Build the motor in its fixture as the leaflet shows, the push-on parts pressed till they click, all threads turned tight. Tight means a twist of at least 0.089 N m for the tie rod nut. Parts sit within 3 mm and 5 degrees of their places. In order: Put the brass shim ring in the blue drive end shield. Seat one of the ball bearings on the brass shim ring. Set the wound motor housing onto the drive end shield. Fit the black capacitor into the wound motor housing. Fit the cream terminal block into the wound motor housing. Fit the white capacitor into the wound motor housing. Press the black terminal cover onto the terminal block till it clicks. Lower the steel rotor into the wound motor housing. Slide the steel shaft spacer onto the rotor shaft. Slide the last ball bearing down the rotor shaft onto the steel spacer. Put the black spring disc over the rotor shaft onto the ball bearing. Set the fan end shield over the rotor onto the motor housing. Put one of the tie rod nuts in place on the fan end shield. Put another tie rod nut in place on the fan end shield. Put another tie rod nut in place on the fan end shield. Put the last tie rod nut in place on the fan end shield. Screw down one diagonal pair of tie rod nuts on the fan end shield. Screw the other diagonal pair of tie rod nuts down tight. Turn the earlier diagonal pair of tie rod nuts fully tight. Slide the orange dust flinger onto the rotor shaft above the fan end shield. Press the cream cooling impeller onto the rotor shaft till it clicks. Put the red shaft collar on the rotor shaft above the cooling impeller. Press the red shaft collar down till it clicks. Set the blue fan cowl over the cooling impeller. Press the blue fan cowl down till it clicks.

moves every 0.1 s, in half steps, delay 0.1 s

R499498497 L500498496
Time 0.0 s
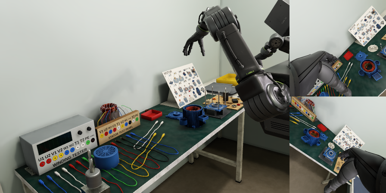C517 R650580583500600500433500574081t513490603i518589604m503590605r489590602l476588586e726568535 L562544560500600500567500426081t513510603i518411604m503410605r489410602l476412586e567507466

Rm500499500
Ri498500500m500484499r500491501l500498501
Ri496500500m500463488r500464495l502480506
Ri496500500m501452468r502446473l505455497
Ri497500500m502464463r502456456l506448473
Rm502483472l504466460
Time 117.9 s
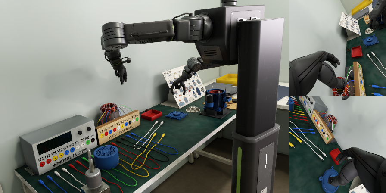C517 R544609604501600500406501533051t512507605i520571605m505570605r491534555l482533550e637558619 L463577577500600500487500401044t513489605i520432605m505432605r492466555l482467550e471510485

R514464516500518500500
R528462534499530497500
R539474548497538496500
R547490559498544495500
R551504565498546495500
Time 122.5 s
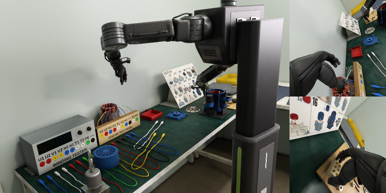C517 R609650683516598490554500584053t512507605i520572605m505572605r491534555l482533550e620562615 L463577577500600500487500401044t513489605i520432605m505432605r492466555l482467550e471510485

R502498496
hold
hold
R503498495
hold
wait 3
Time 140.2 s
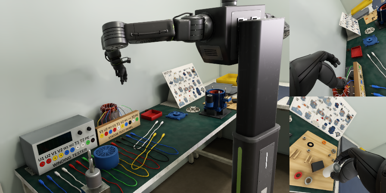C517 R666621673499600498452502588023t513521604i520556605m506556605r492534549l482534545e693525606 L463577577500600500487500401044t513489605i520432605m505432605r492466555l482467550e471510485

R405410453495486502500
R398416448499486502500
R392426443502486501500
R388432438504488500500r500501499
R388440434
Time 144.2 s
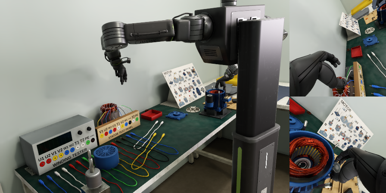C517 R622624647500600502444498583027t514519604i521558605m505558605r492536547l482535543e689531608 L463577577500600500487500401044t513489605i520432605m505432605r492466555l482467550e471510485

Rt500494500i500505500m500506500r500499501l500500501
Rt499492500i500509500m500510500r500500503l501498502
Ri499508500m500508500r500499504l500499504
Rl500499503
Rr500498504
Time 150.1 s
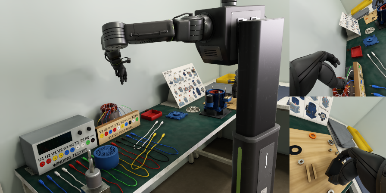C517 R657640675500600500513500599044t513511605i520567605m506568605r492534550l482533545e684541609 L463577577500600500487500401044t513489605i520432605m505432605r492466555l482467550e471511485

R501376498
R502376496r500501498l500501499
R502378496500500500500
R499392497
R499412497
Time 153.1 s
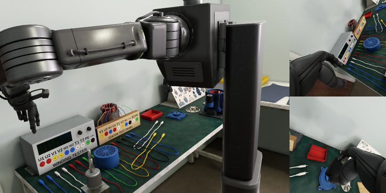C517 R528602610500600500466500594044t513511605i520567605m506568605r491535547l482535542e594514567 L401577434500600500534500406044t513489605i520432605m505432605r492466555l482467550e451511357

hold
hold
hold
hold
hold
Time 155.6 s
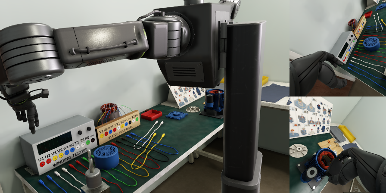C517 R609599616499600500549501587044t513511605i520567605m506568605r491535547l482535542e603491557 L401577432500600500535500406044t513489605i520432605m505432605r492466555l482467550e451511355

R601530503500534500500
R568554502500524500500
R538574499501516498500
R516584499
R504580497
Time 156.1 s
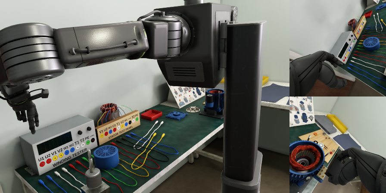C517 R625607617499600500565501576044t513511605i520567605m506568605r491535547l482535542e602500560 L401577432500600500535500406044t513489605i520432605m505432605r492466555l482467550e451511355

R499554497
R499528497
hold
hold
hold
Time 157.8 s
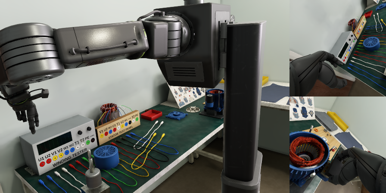C517 R626618617500600500566500575044t513511605i520567605m506568605r491535547l482535542e600510563 L401577432500600500535500406044t513489605i520432605m505432605r492466555l482467550e451511355

R491524505
R495526502
R498524499
R501522498
R501520498
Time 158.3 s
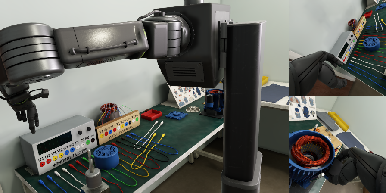C517 R624622619499600502566499575044t513511605i520567605m506568605r491535547l482535542e598515563 L401577432500600500535500406044t513489605i520432605m505432605r492466555l482467550e451511355

R501514498
hold
R501504498
R501496498
R499496497
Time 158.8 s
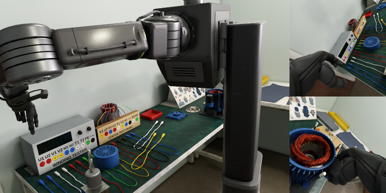C517 R624623619499600502566499575044t513511605i520567605m506568605r491535547l482535542e597517564 L401577432500600500535500406044t513489605i520432605m505432605r492466555l482467550e451511355

R499496497
hold
hold
hold
R501490498t505539486i498479495m499480494r500501500
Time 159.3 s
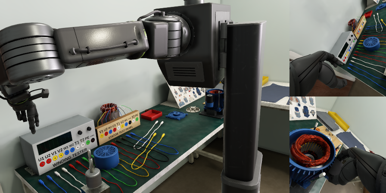C517 R624623619499600502566499575044t513511605i520567605m506568605r491535547l482535542e598515563 L401577432500600500535500406044t513489605i520432605m505432605r492466555l482467550e451511355

R501484498t505541485i497478495m499479494
R501484498
Ri498477495
R501502498
R501514498
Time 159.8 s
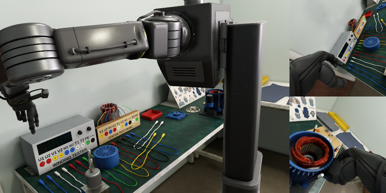C517 R624621619499600502566499575044t515511605i520568605m505567605r491536547l482535542e598514563 L401577432500600500535500406044t513489605i520432605m505432605r492466555l482467550e451511355

R501520498
R501520498
R501518498
R499520497
R499522497
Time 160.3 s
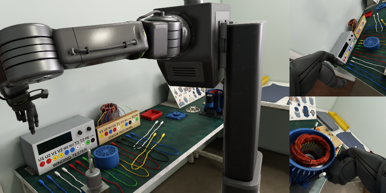C517 R624623619499600502566499575044t514511605i520568605m506567605r491536547l482535542e597516563 L401577432500600500535500406044t513489605i520432605m505432605r492466555l482467550e451510355

Rt502541485
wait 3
R498522499
R498524499
hold
hold
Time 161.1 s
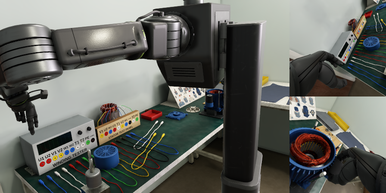C517 R624624619499600503566498575044t514512604i520568605m506567605r491536547l482535542e597518564 L401577431500600500535500406044t513489605i520432605m505432605r492466555l482467550e451511355

R498516499
R498508499
R498502499
R499496497
R499494497
R501496498500500500500
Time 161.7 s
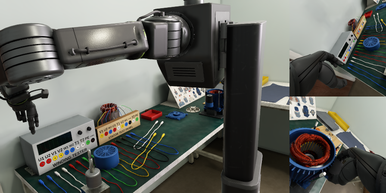C517 R624624619499600502566499575044t514512604i520568605m506567605r491536547l482535542e598516563 L401577432500600500535500406044t513489605i520432605m505432605r492466555l482467550e451511355

hold
hold
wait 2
R499496497
R499494497
hold
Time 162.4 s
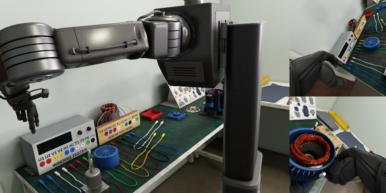C517 R624623619499600502566499575044t514511605i520568605m505568605r491536547l482535542e598516563 L401577432500600500535500406044t513489605i520432605m505432605r492466555l482467550e451511355

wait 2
Rt501522495i499488498m500489497
Rt501500500i500499500m500499500
Rt500499500i500501500m500501500
Rt500499500i500502500m500501500
Rt500499500i500502500m500502500
Rt500498500i500502500m500502500
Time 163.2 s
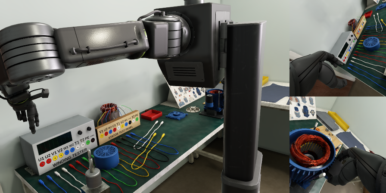C517 R624623619499600502566499575048t514509605i520570605m505569606r491536547l482535542e598515563 L401577432500600500535500406044t513489605i520432605m505432605r492466555l482467550e451511355

Rt500492500i500508500m500508500r500499503l500499503
Rt499493500i500508500m500508500
Rt499496500i500505500m500505500r500498506l501498505
Ri500499500m500499499r500500503l500499502
R501484498t499501500i500497500r500500503l501498503
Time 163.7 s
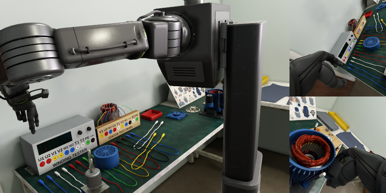C517 R624623619499600502566499575064t514502605i520578605m505578606r491535550l482534546e598515563 L401577432500600500535500406044t513489605i520432605m505432605r492466555l482467550e451511355

R501458498r500500502
R503436499m500499500l501499502
R503424499r500500502
R501436498
R500460496r500500501l500501501
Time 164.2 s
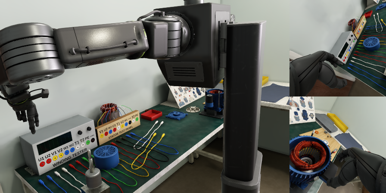C517 R624614619499600502566499575060t513503605i520576605m505575605r492534554l482532549e600507562 L401577432500600500535500406044t513489605i520432605m505432605r492466555l482467550e451511355

hold
Rr500499501
hold
hold
hold
Lt513495501i501491500m500497501r500500501
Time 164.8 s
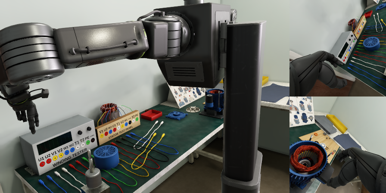C517 R624610619499600502566499575060t513503605i520576605m505575605r492534556l482533550e601503561 L401577432500600500535500406044t513489605i520432605m505432605r492466555l482467550e451511355

Lt535476494i501476495m500483501r499500513l500501503
Lt545456481i502460486m499464497r496478540l497494524
Lt532442466i502458479m499450485r492436540l490465537
Lt505444461i501474485m498461484r494418516l481437522
Lt489462473i500489491m499479487r497435491l485439501
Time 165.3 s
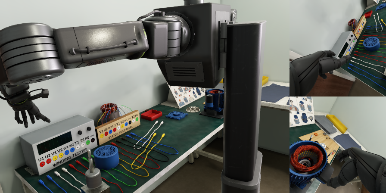C517 R624610619499600502566499575060t513503605i520576605m505575605r492534556l482533550e601503561 L401577432500600500535500406041t562441582i522388590m505388599r487430601l475453583e451511355

Lt492484488i500497497m499491492l493466491
Lt496498500i499515509m500502502r500489492l499489493
Lt499509510i497557512m500542516r501518511l500504503
Lt492518517i495579485m501582500r504565510l507535510
Lt482525519i496563459m501582465r506586479l515562492
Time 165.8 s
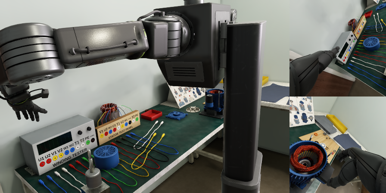C517 R624610619499600502566499575060t513503605i520576605m505575605r492534556l482533550e601503561 L401577432500600500535500406000t552420569i520419600m504399604r486392594l465406580e451511355

Lt480519512m500550451r505562453l515557466
Lt485512506r502524453l514529459
Lt492503500i500500494l506505476
Lt497503501i500499496m500500494l499500492
Rt500501500 Lt499503501m500499496
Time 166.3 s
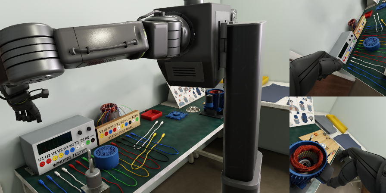C517 R624610619499600502566499575060t513503605i520576605m505575605r492534556l482533550e601503561 L401577432500600500535500406000t530442585i517465556m505467557r491468551l482469548e451511355

Rt514506501i500507499m500503501r500500501 Ll500500498
Rt537528495i501521494m500514501r500499512l500499505
Rt547549481i502535485m499534495r497520539l497506524
Rt532564466i502532483m498542487r494563540l490535537
Rt500561462i501524482m498534485r494588512l483565520
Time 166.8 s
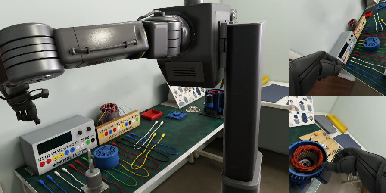C517 R624610619499600502566499575053t556535596i522602597m505599605r491538583l484534565e601503561 L401577432500600500535500406000t529445586i517465554m505466554r491468550l482469546e451511355

Rt488540473m499517488l486564498
Rt486520486i500503497m500508493r500526488l494535489
Rt494504498i499482513m500497502r500503497l499511491
Rt498492509i497444515m500459516r501477513l500496503
Rt495481517i495422488m500418500r504435506l506465512
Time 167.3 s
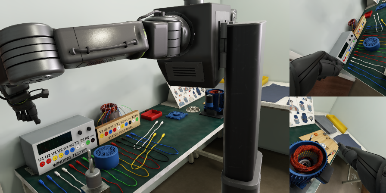C517 R624610619499600502566499575018t549585564i522608592m504622593r486615589l466599576e601503561 L401577432500600500535500406000t529445586i517465554m505466554r491468550l482469546e451511355

Rt485474519i496437460m501419465r506418473l514436494
Rt482480512i497470458m502450451r505439453l514440469
Rt485488506r502478455l514468461
Rt493495501l506494475
Rt498496502i500500496m500500494
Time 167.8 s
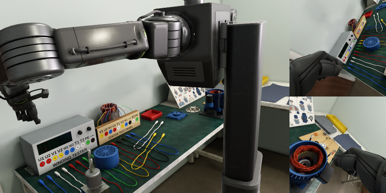C517 R624610619499600502566499575000t532559584i517535558m505533560r492530557l481531557e601503561 L401577432500600500535500406000t529445586i517465554m505466554r491468550l482469546e451511355

R499494497500498500500t499497501i500501497m500501496l500500497 L504502497500502500500
R489476490500490500500r500500499l500500498 L515516496503514499500
R475456483500478500500 L529534494505526498500
R451448469497466501500l500500498 L545550491508538497500
R427452458496456503500 L554562489511542496500
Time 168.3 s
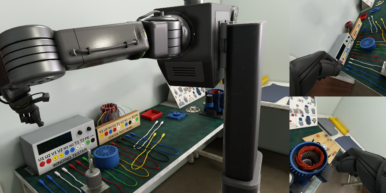C517 R621605617500600502560499580000t529555585i517535554m505534554r492531549l482531547e602499560 L404580432500600501526501403000t529445586i517465554m505466554r491468550l482469546e452512354

R407462450495452502500 L563570489513544495500
R394470448496448505500l500501499 L570578490513544495500
R384480450496448505500 L574584489513544495500
R380486455496448505500 L579588489514544498500
R374490456496448505500 L579592488514544498500
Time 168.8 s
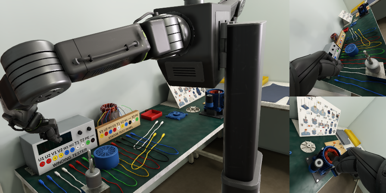C517 R603599608498600498532502595000t529555585i517535554m505534554r492531549l481532545e607488554 L416595431505600508498508400000t529445586i517465554m505466554r491468550l482469546e453518354

R368492460496448505500 L579594488516544499500
R363494462496448505500 L577594489516544499500e497550519
R359496465496448505500 L571592490515542501500e495550524
R357498466496448505500 L556586494513536502500e495548529
R357500466497448505500 L540574495510528503500e498548526
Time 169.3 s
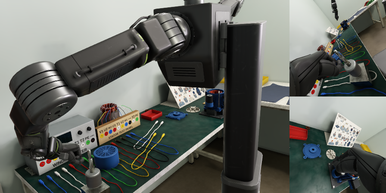C517 R572597599498600494492506600000t529555585i517535554m505534554r492531549l481532545e605487555 L434616429510598518464520409000t529445586i517465554m505466554r491468550l482469546e453529357

R357500464497448505500 L524550496
R359502460496448507500 L512524497504508502500
R358502457496448507500
R360502454497450505500
R363502448499450506500 L501500498
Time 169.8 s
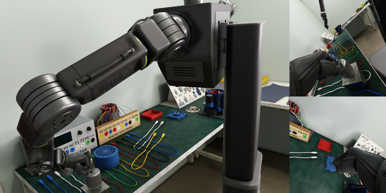C517 R542598591498600491455507589000t529555585i517535554m505534554r492531549l481532545e600493560 L438624429511597520455523414000t529445586i517465554m505466554r491468550l482469546e452535360

R366504441499450506500
R370504434498448508500
R373504427498448508500
R380506417498448508500
R386506411499450506500
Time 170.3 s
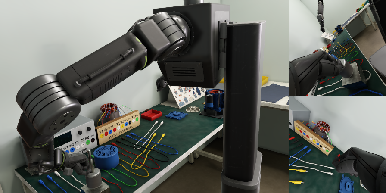C517 R514599578498599489426505567000t529555585i517535554m505534554r492531549l481532545e594508565 L438625429511597520455523414000t529445586i517465554m505466554r491468550l482469546e452535360

R393506401499450506500
R398506394499450506500
R404506386498450508500
R411506381500452509500
R419508378500454509500
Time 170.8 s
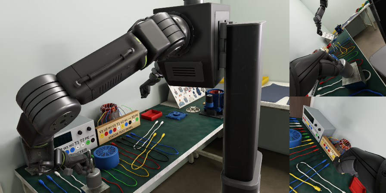C517 R492601556498599487406502535000t529555585i517535554m505534554r492531549l481532545e586529566 L438625429511597520455523414000t529445586i517465554m505466554r491468550l482469546e453535360

R425508375501454507500
R429508372499454506500
R433508369499454506500e418568480
R436510366498456508500
R441510366498456508500
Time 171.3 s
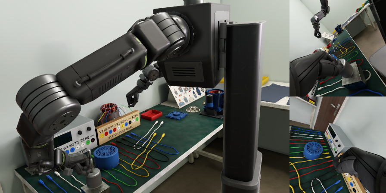C517 R476603529498599487400498502000t529555586i517535554m505534554r492531549l481532545e571547563 L438625429511597520455523414000t529445586i517465554m505466554r491468550l482469546e453535360

R444510364498456508500
R449510364500454509500
R449512364500454509500
R451514363500454509500
R454516362499454511500
